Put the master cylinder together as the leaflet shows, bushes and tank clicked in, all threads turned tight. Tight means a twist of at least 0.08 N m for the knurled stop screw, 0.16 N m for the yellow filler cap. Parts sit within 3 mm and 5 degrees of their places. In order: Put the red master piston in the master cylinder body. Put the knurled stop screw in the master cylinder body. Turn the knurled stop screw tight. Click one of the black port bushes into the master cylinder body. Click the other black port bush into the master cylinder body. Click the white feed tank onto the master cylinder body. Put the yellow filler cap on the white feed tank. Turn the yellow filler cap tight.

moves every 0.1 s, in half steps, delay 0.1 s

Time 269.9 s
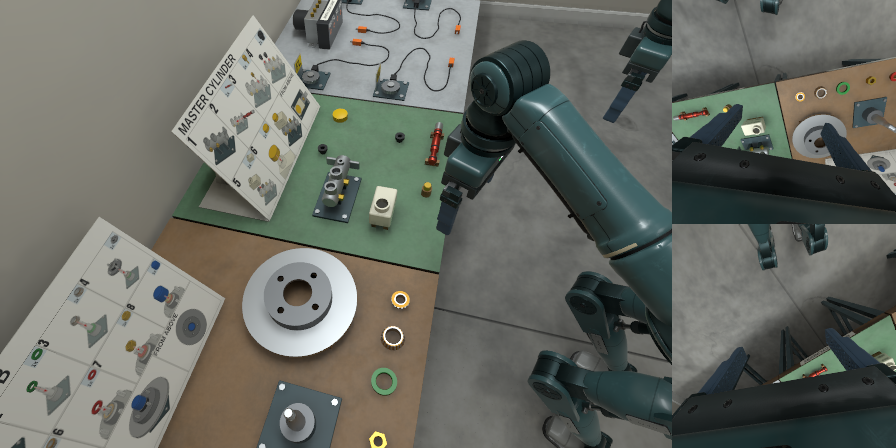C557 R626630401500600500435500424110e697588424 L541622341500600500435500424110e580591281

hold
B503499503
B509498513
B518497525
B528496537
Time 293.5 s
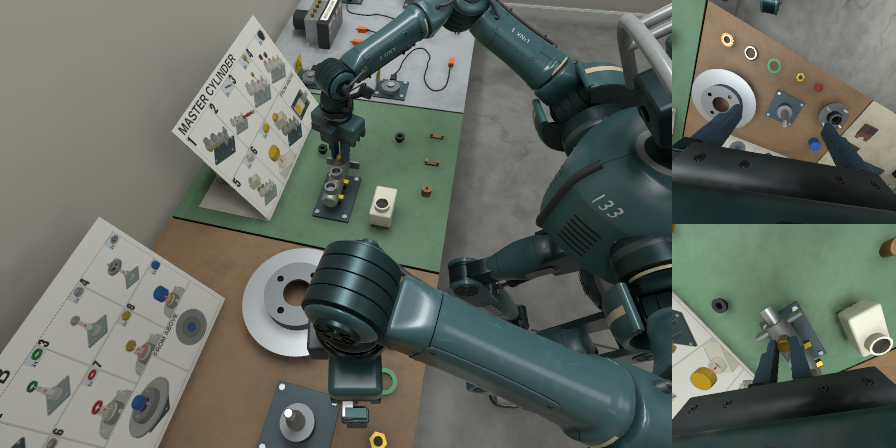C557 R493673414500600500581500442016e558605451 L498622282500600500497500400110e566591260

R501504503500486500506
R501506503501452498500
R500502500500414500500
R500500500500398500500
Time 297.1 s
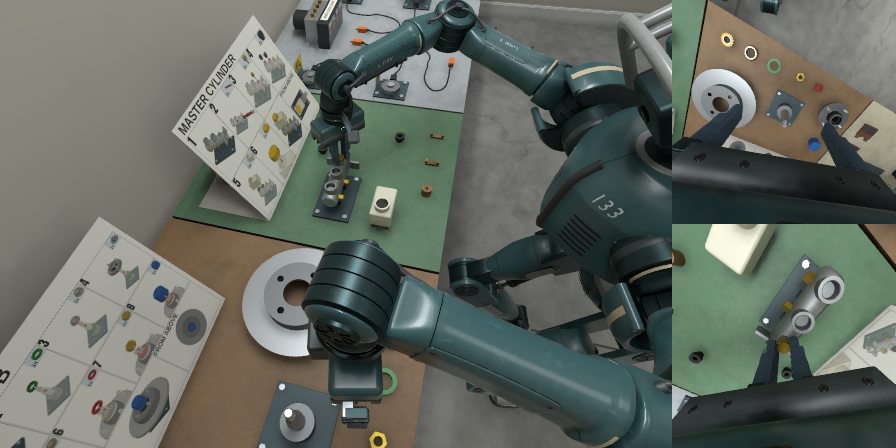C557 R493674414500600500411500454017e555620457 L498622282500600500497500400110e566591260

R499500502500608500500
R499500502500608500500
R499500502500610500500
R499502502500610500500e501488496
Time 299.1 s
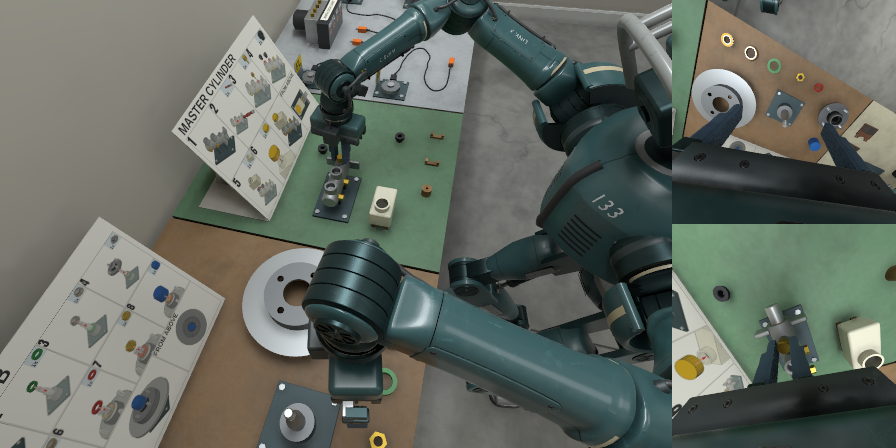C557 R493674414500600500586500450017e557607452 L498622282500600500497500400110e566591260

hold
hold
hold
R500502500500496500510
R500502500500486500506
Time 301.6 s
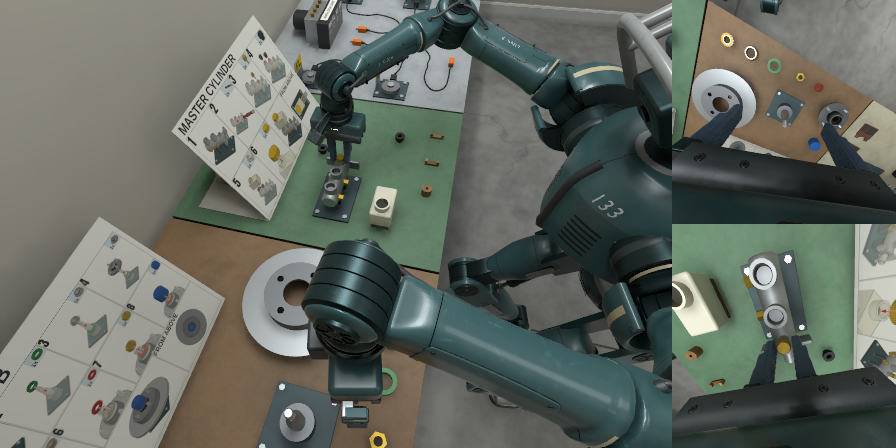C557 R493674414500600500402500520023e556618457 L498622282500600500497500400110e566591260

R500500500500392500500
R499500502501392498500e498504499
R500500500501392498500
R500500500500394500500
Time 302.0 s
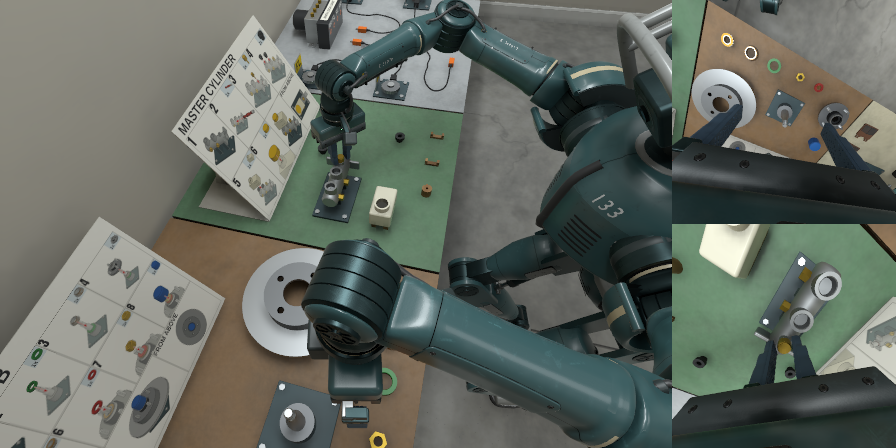C557 R493674414500600500419500441023e555621457 L498622282500600500497500400110e566591260

R500500500500392500500
R500500500500398500500
R500500500500434500500
R500500500500478500489
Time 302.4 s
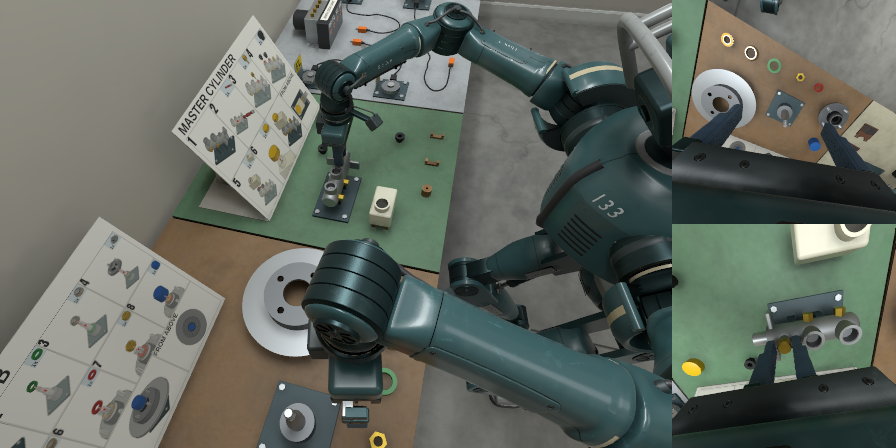C557 R493674414500600500486500401023e555623457 L498622282500600500497500400110e566591260

R500500500500536500500e503490499
R499500502500584500500
R499500502500606500500
R499500502500610500500
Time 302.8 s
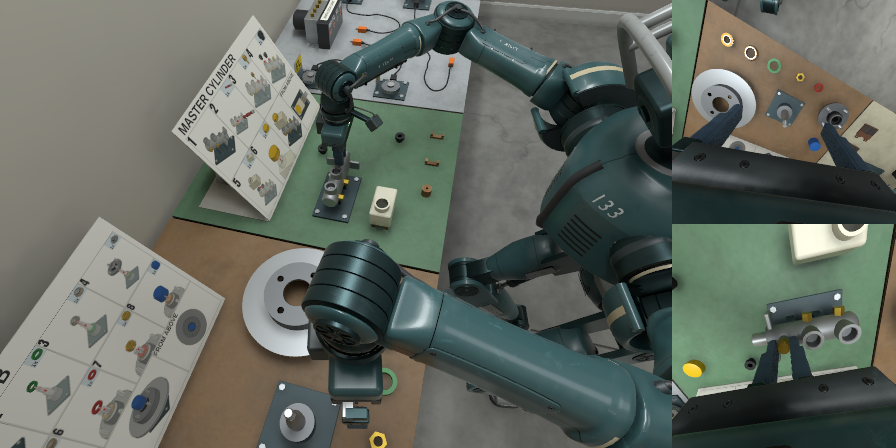C557 R493674414500600500466500406017e555622457 L498622282500600500497500400110e566591260

R499500502500610500500
R499500502500608500500e501486496
R499502502500610500500
R499502502500610500500
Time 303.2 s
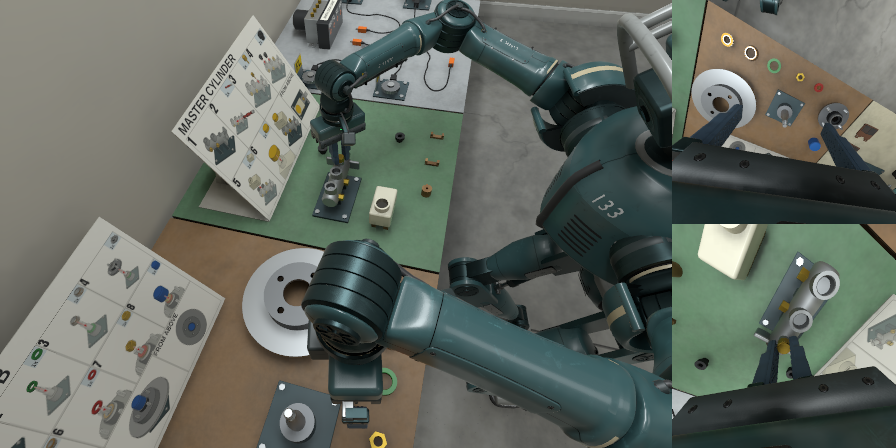C557 R493674414500600500408500462017e555620457 L498622282500600500497500400110e566591260

R499502502500608500500
R499502502500608500500
R499502502500610500500e501486496
R499502502500610500500
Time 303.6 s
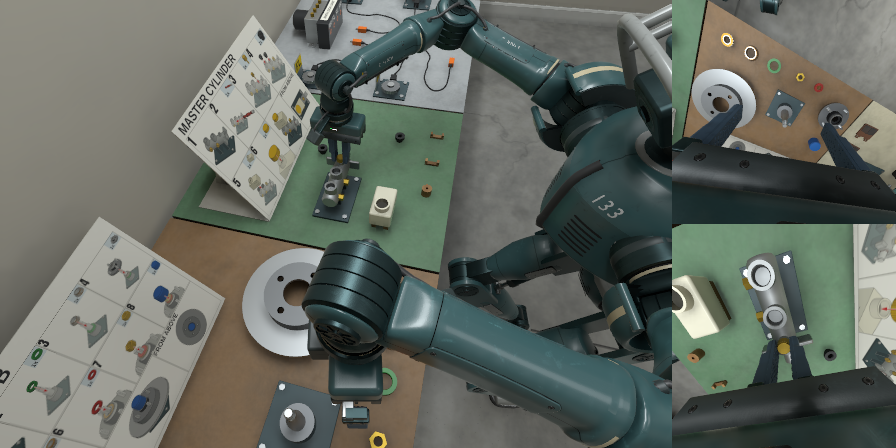C557 R493674414500600500409500542017e556618456 L498622282500600500497500400110e566591260

R499502502500608500500
R499502502500608500500
R499502502500610500500
R499502502500610500500e502484494
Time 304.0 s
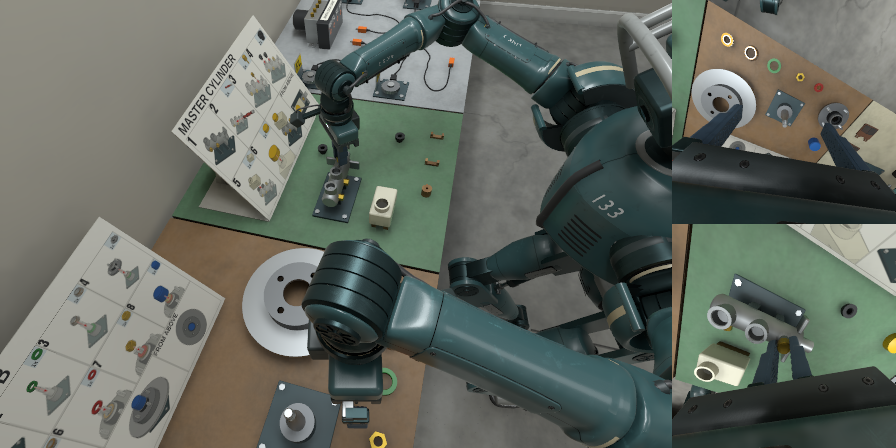C557 R493674414500600500470500595017e556616456 L498622282500600500497500400110e566591260

R499502502500610500500
R499502502500608500500
R499502502500608500500
R499502502500610500500
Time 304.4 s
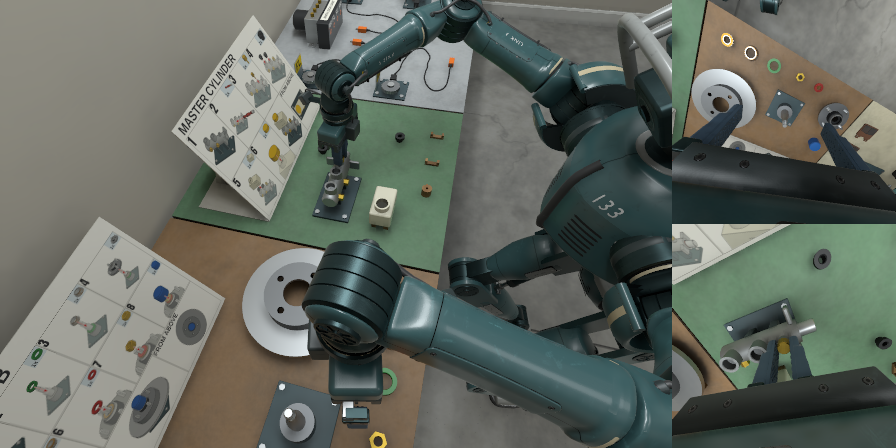C557 R493674414500600500551500586017e557613455 L498622282500600500497500400110e566591260

R500502500500610500500e502482490
R500502500500610500500
R500502500501608498500
R499502502501608498500
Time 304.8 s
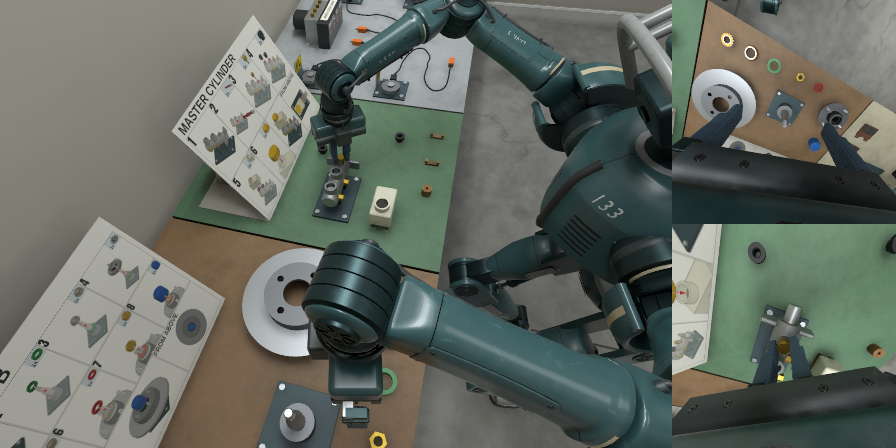C557 R493674414500600500598500520017e557610453 L498622282500600500497500400110e566591260

R500502500500610500500
R500502500500600500500
R500502500500562500500
R500502500500522500500
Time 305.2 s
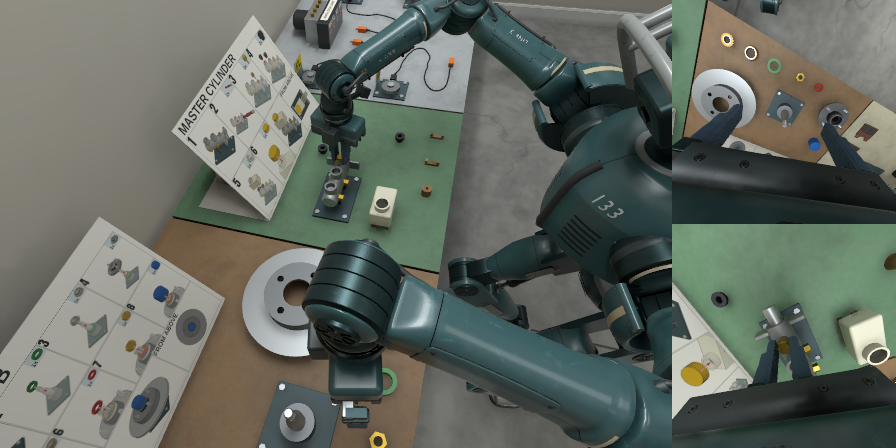C557 R493674414500600500582500443017e558607452 L498622282500600500497500400110e566591260

hold
hold
R500502500500496500510
R500502500500486500506
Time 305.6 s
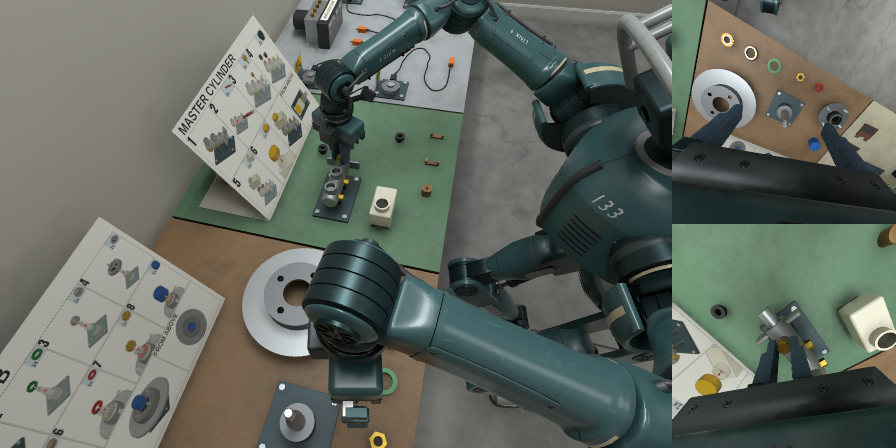C557 R493674414500600500576500435017e558607451 L498622282500600500497500400110e566591260

R500502500500450500500
R499500502500412500500e498508506
R499500502500396500500
R500498500500394500500
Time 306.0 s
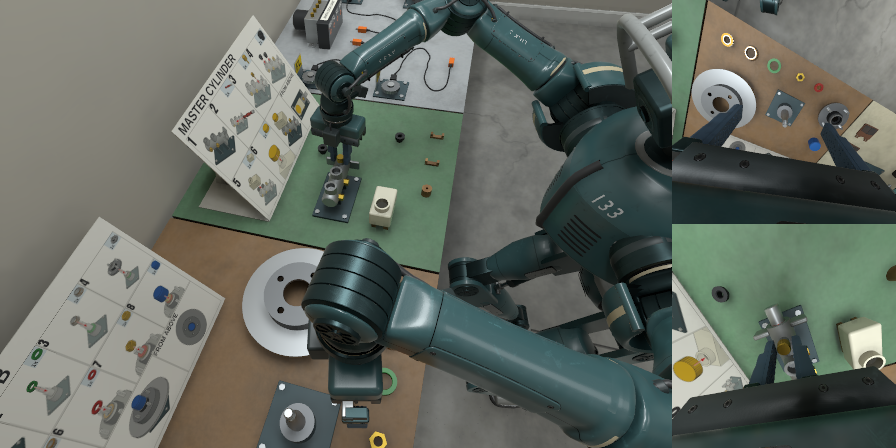C557 R493675414500600500595500467023e557608452 L498622282500600500497500400110e566591260

R501500498500394500500
R500500500500392500500
R500500500500392500500
R500500500500394500500e499510504
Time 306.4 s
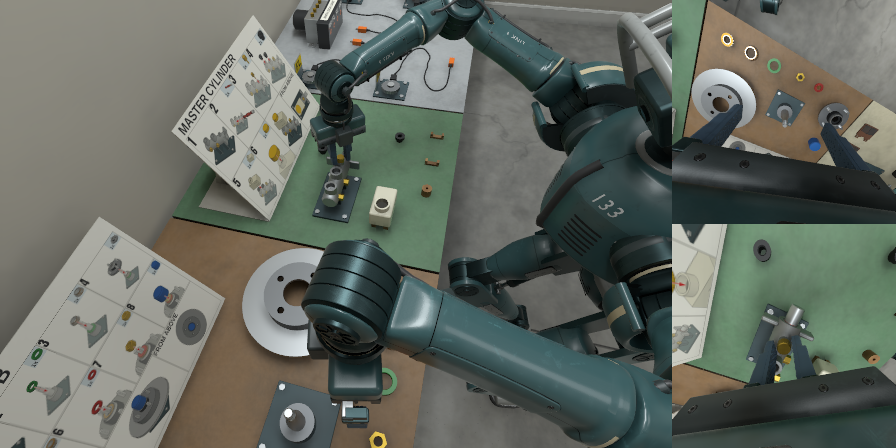C557 R493674414500600500588500547023e557612454 L498622282500600500497500400110e566591260

R500500500500394500500
R500500500500392500500
R500500500500392500500
R500500500500392500500
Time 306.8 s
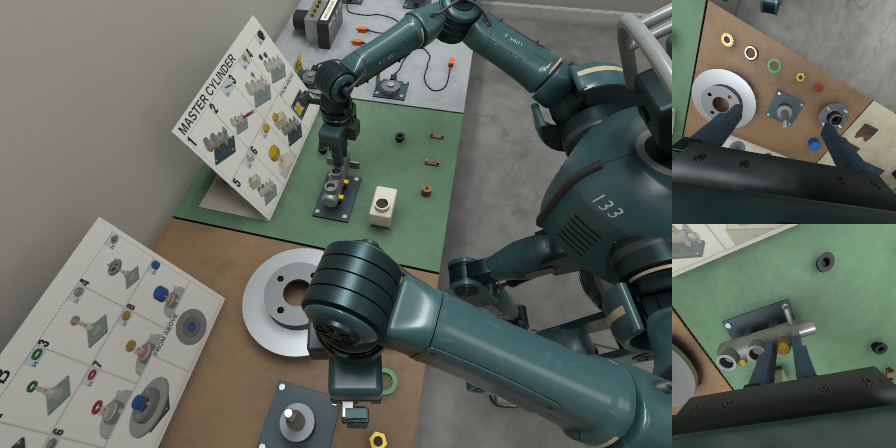C557 R493674414500600500526500596023e556614455 L498622282500600500497500400110e566591260

R500500500500394500500e499506502
R500500500498394499500
R500500500498392499500
R499500502500392500500
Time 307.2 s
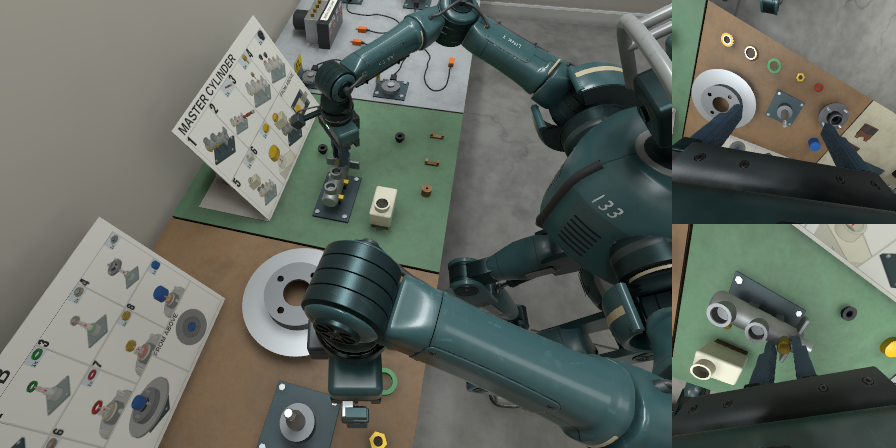C557 R493674414500600500447500585023e556617456 L498622282500600500497500400110e566591260

R500500500500394500500
R500500500500394500500e499504502
R500500500500392500500
R500500500500392500500
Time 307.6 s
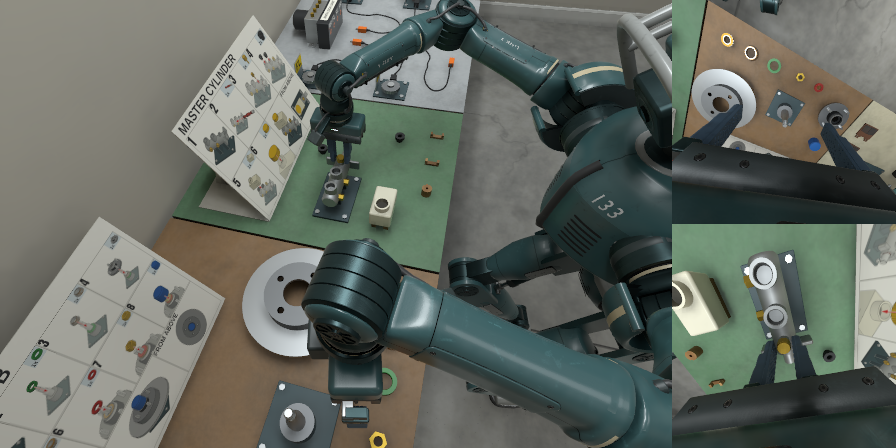C557 R493674414500600500402500520023e556619457 L498622282500600500497500400110e566591260

R500502500500394500500
R500500500500394500500
R500500500500392500500e498504499
R500500500500400500500
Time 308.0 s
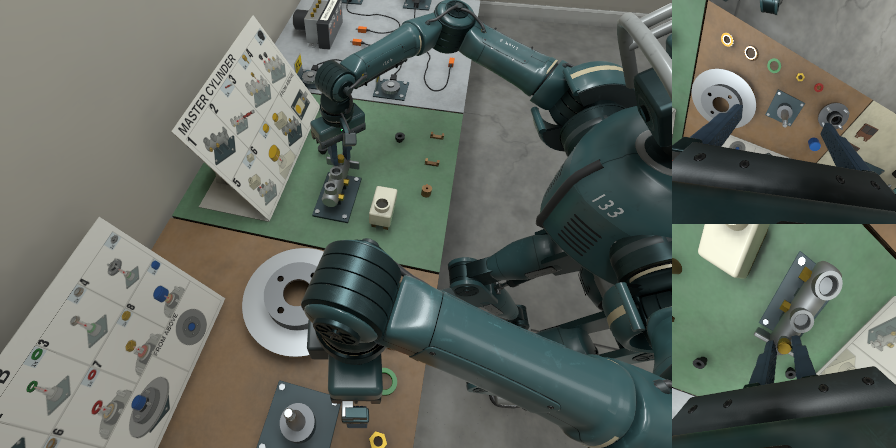C557 R493674414500600500419500442023e555621457 L498622282500600500497500400110e566591260

R498498499500432500500
R500500500500476500489
R500500500500536500500
R500500500500586500500
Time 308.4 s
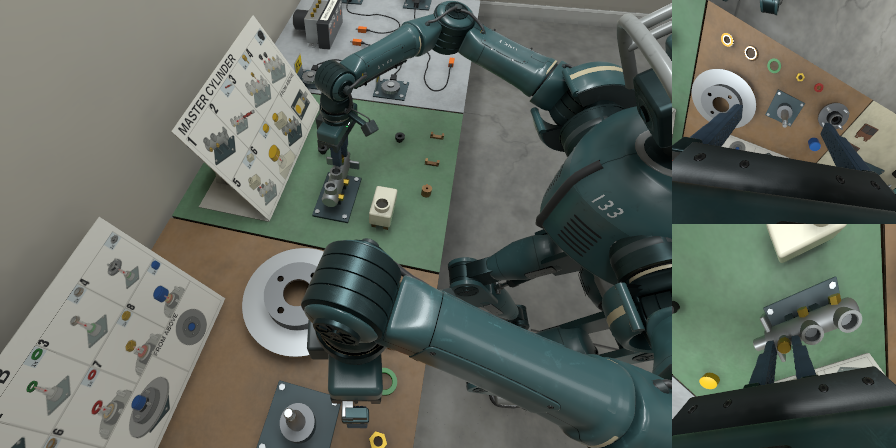C557 R493674414500600500457500410023e555622457 L498622282500600500497500400110e566591260

R499500502500606500500
R499500502500608500500e501486496
R499500502500610500500
R499500502500610500500
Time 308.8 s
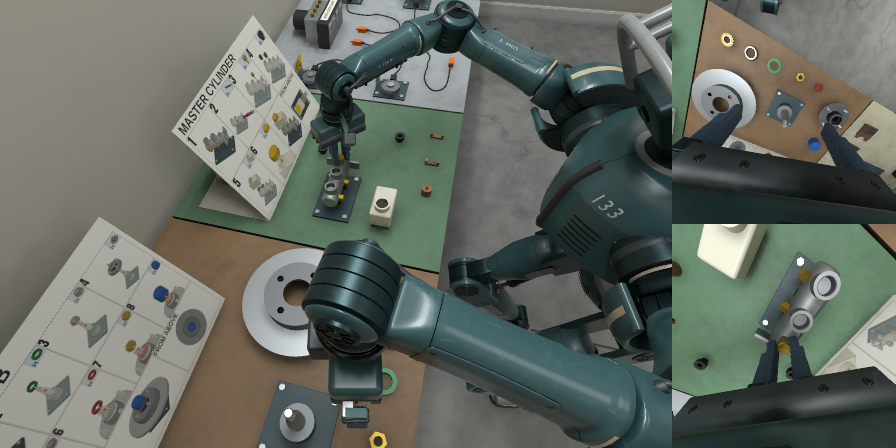C557 R493674414500600500408500461017e555620457 L498622282500600500497500400110e566591260

R499500502500608500500
R499500502500610500500
R499500502500610500500e501486496
R499502502500608500500
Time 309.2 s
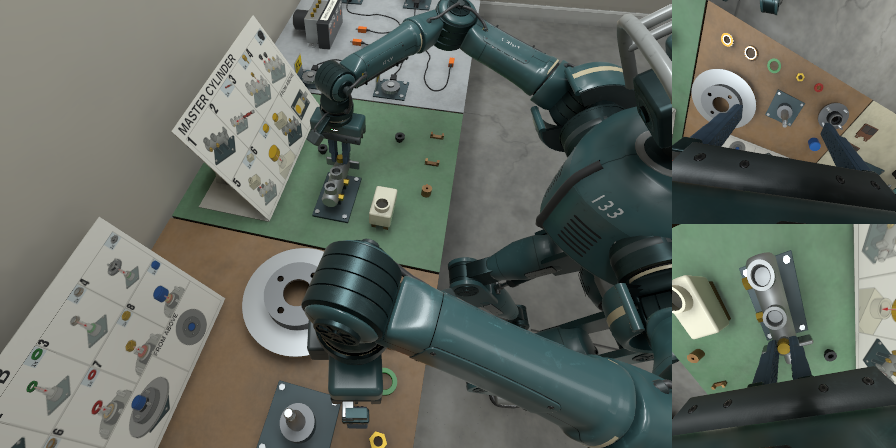C557 R493674414500600500409500543017e556619457 L498622282500600500497500400110e566591260

R499502502500608500500
R499502502500610500500
R499502502500610500500e501488496
R499502502500610500500
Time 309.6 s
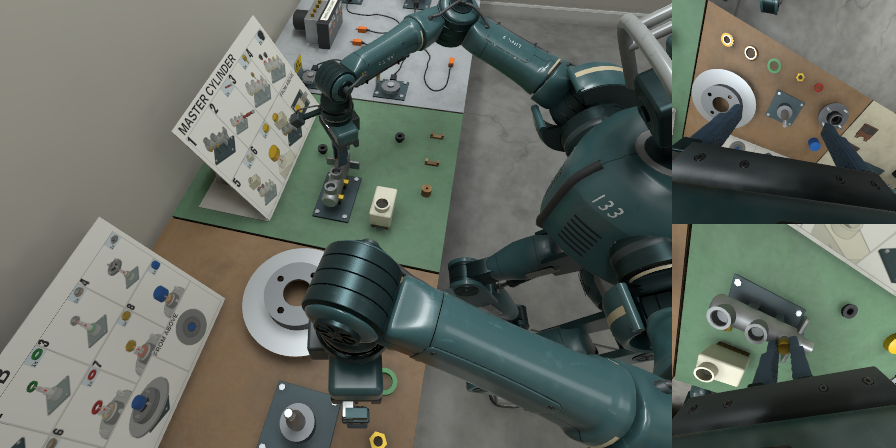C557 R493674414500600500470500595017e556616456 L498622282500600500497500400110e566591260

R499502502500610500500
R499502502500608500500e504484495
R499502502500608500500
R499502502501610498500
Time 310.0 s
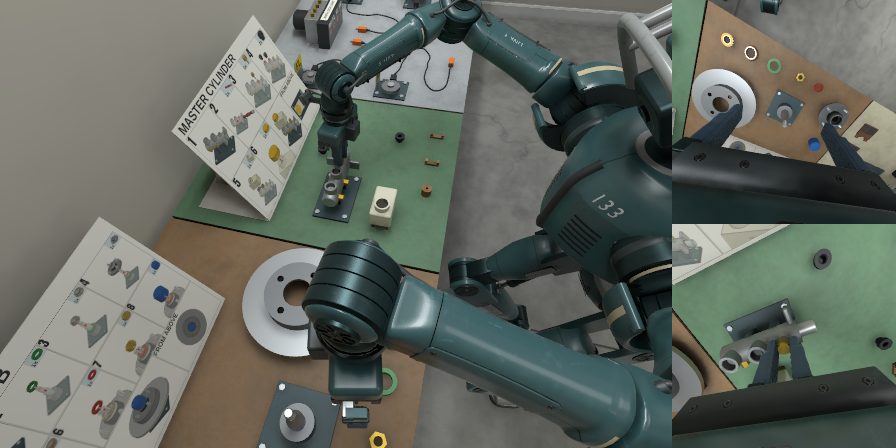C557 R493674414500600500551500586017e557613455 L498622282500600500497500400110e566591260

R500502500501608498500
R500502500500608500500
R500502500500610500500e505482493
R500502500500610500500
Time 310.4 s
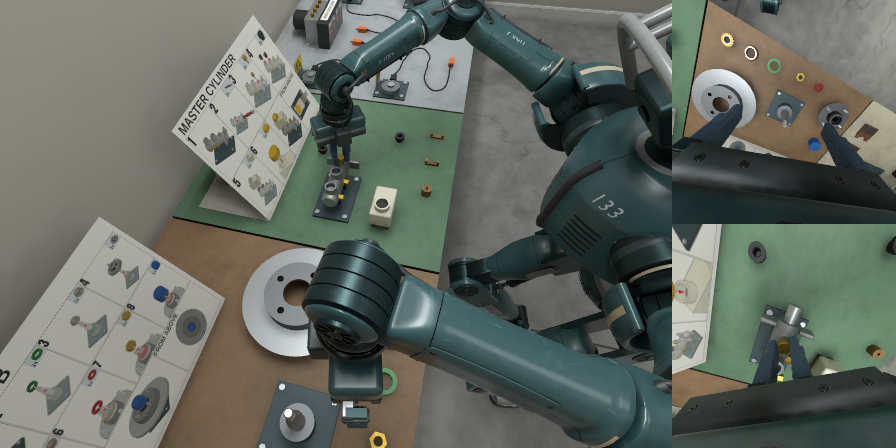C557 R493674414500600500598500521017e557611454 L498622282500600500497500400110e566591260

R500502500501608498500
R500502500501602498500
R500502500500564500500
hold
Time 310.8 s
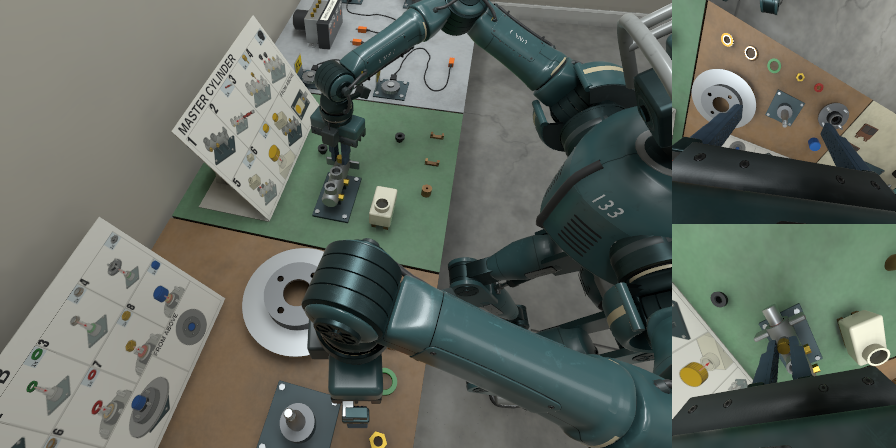C557 R493674414500600500582500443017e557607452 L498622282500600500497500400110e566591260

hold
R500502500500500500500
hold
R500502500500500500510
R500502500500498500506
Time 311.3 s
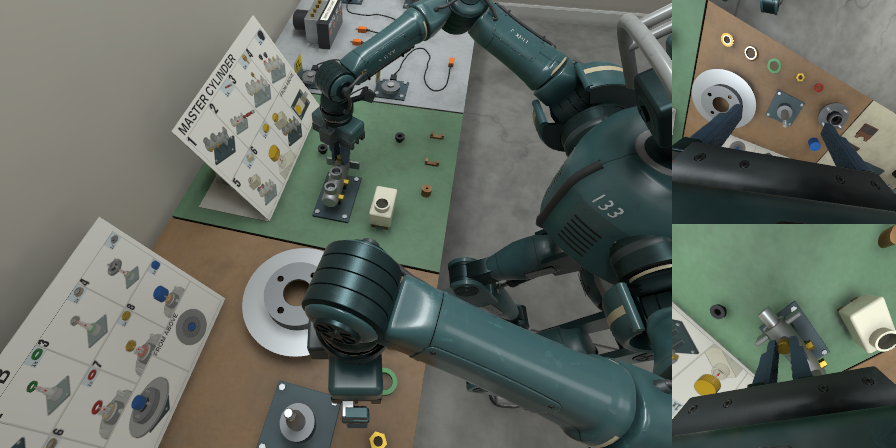C557 R493674414500600500577500436017e557607452 L498622282500600500497500400110e566591260

R500502500500486500500
R500500500500450500500
R499500502500412500500
R499498502500396500500
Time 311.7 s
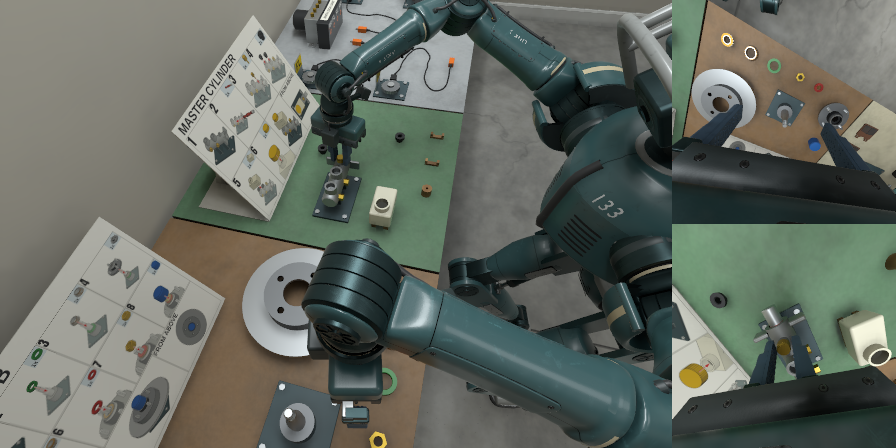C557 R493675414500600500591500458023e557608452 L498622282500600500497500400110e566591260

R500498500500394500500e499508504
R500500500500394500500
R500500500500392500500
R500500500500392500500
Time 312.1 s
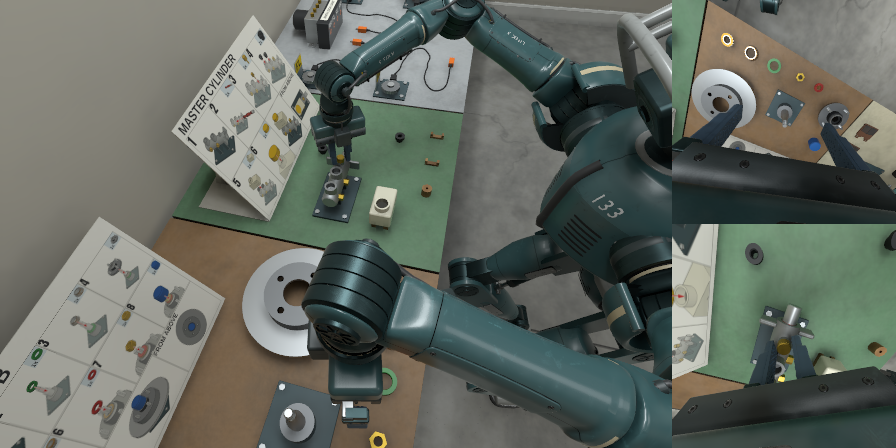C557 R493675414500600500593500537023e557611453 L498622282500600500497500400110e566591260

R500500500500392500500
R500500500500394500500
R500500500500394500500e499508504
R500500500498392499500
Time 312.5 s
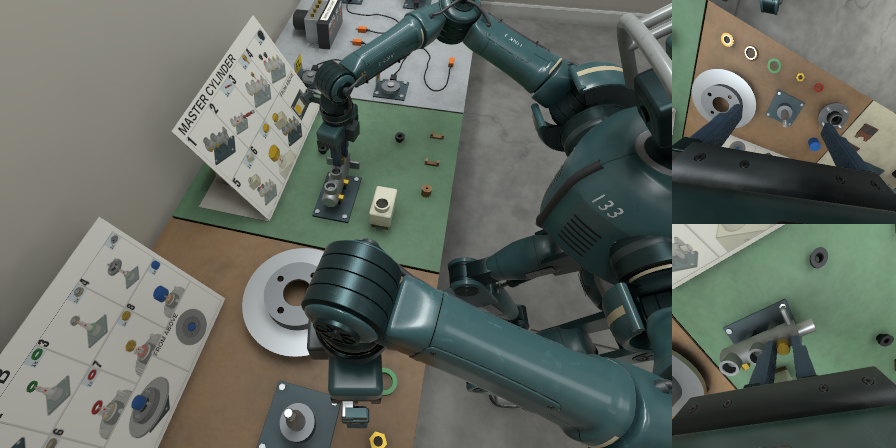C557 R493675414500600500536500593023e556614455 L498622282500600500497500400110e566591260

R500500500500394500500
R500502500500394500500
R500500500500392500500
R500500500500392500500e499506502
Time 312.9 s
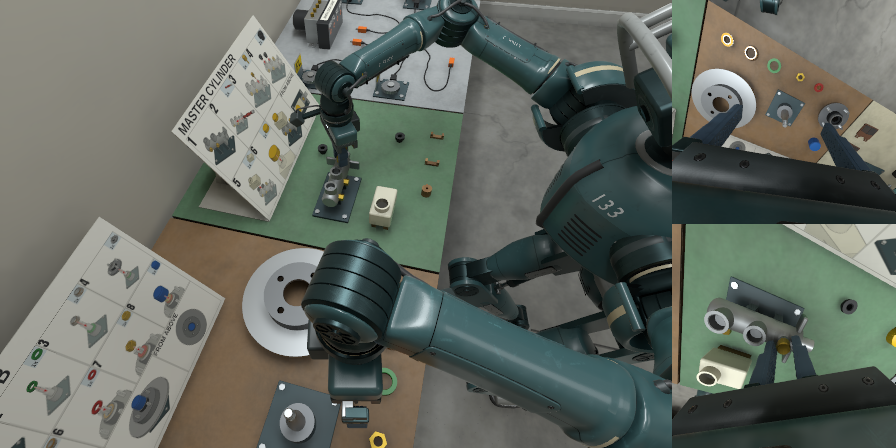C557 R493675414500600500457500590023e556617456 L498622282500600500497500400110e566591260

R500500500500394500500
R500500500498394499500
R500500500498394499500
R500500500500392500500
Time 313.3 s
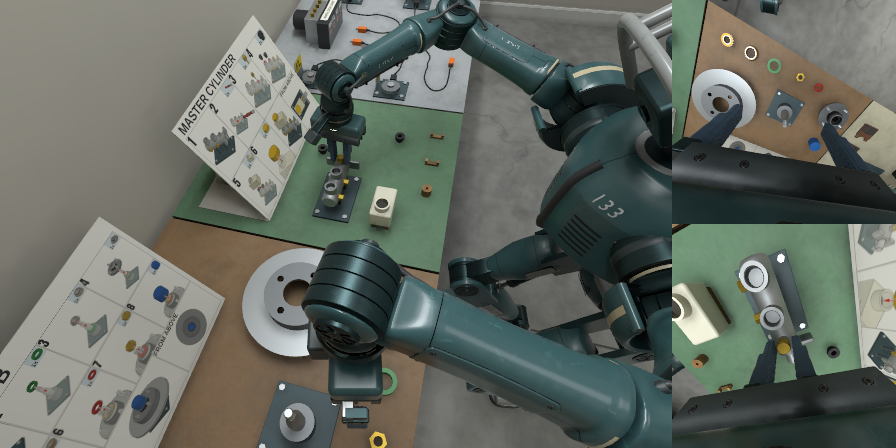C557 R493675414500600500405500530023e556619457 L498622282500600500497500400110e566591260

R500500500500392500500e498502499
R500500500500394500500
R500500500500394500500
R500502500500394500500
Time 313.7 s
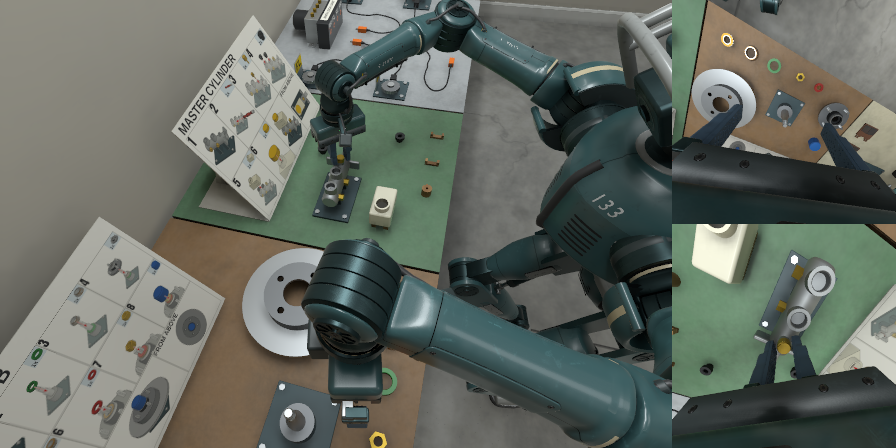C557 R493675414500600500413500451023e555620457 L498622282500600500497500400110e566591260

R498500499500400500500
R500500500500432500500
R500500500500476500484
R500500500500532500500
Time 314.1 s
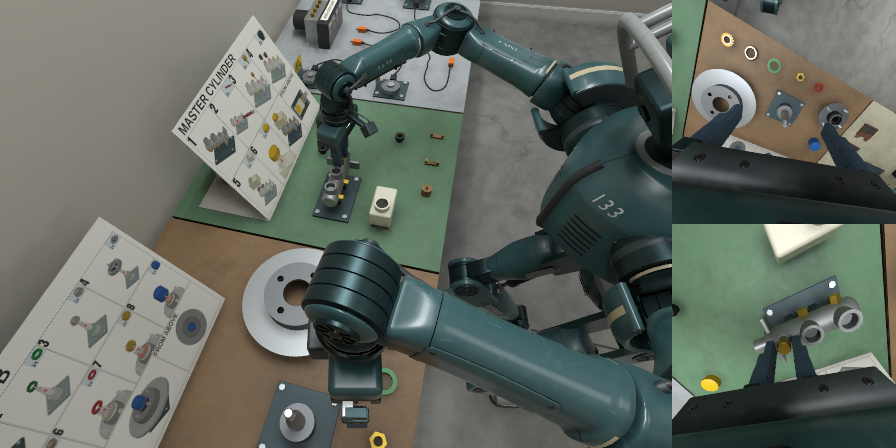C557 R493675414500600500456500410021e555622457 L498622282500600500497500400110e566591260

R500500500500580500500e500488496
R500500500500600500500
R500498500500602500500
R500498500500602500500
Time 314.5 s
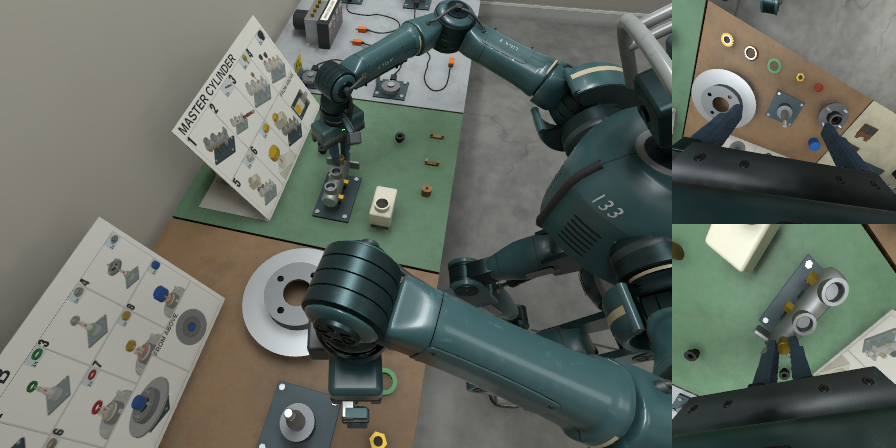C557 R493675414500600500414500449016e555621457 L498622282500600500497500400110e566591260

R500498500500602500500
R500498500500602500500e501486496
R500498500500602500500
R500498500500604500500
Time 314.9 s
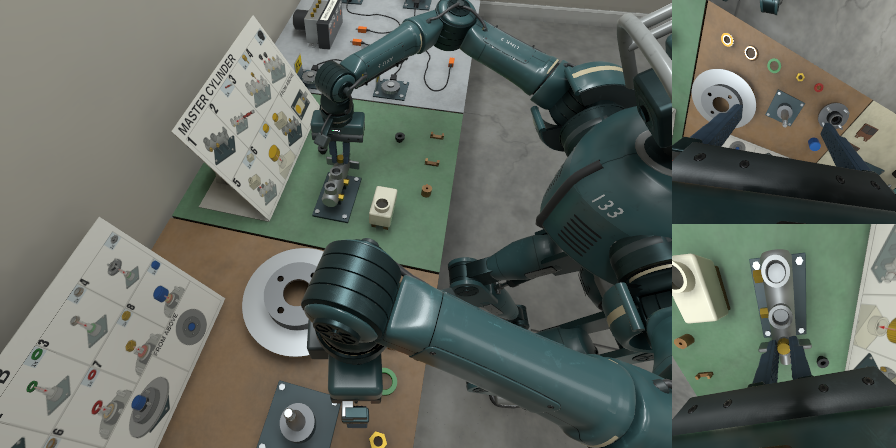C557 R493675414500600500403500524016e556619457 L498622282500600500497500400110e566591260

R500498500500604500500
R500498500500602500500
R500498500500602500500e501488496
R499498502500602500500
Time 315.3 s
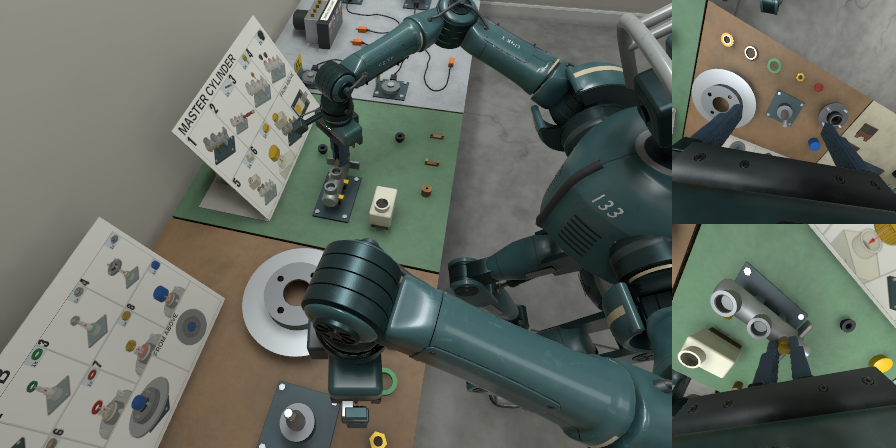C557 R493675414500600500449500586016e556618456 L498622282500600500497500400110e566591260

R499498502500602500500
R499498502500602500500
R499498502500604500500e502484494
R499498502500604500500
